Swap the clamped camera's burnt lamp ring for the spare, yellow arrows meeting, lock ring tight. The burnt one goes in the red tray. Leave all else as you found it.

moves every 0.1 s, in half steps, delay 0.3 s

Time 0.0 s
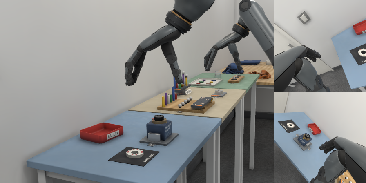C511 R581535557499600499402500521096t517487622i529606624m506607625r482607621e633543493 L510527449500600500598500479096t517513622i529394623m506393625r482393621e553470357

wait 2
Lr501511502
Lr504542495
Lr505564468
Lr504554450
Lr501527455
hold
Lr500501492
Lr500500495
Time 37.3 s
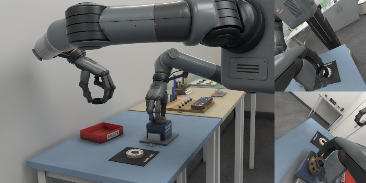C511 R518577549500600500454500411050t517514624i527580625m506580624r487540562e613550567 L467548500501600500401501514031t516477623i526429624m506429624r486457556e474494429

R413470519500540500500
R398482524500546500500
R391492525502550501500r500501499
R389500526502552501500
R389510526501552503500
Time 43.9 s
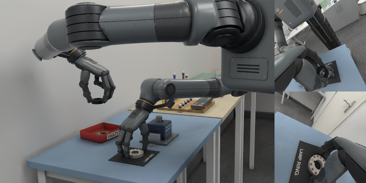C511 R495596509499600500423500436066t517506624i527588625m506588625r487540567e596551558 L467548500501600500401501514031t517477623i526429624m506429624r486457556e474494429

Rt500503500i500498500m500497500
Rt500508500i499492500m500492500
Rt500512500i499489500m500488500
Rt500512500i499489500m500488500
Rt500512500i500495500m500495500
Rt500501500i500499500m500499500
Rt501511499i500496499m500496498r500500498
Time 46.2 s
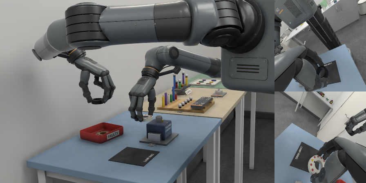C511 R507568529498600500440499420050t516511624i526577625m506577625r487541557e605538575 L467548500501600500401501514031t517477623i526429624m506429624r486457556e474494429

R537514560499488497500
R529522545501490498500
R516526524
R504526506500498500500
R500516500
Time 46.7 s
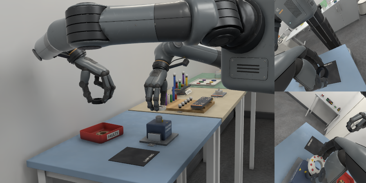C511 R519568548499600499452499412050t516511624i526577625m506577625r486543556e616535580 L467548500501600500401501514031t517477623i526429624m506429624r486457556e474494429

hold
R500500500
hold
R499500497
R493502495502496501500
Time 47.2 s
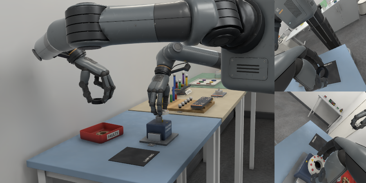C511 R520572550499600499453499411050t516511624i526577625m506577625r486543556e617536580 L467548500501600500401501514031t517477623i526429624m506429624r486457556e474494429

R489504491503494499500 Lt501479494i499510498
R489506491
R492506494
R494504498
R498504499
R500506500
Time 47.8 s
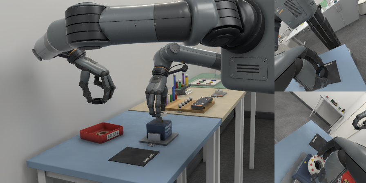C511 R518573548500600501456501410050t516511624i526577625m506577625r486543556e614536579 L466548500501600500401501514031t516477623i526429624m506429624r486457556e474494429

R502506501
R503506499
R501508498
Lt503479495
hold
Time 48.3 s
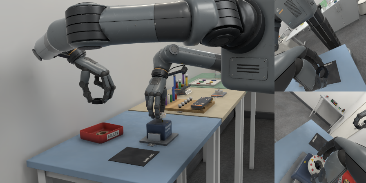C511 R518575548500600501456500410050t516511624i526577625m506577625r486543556e614536579 L467548500501600500401501514031t516477623i526429624m506429624r486457556e474494429

hold
R500504500
R500510500
R502514501
R502514501
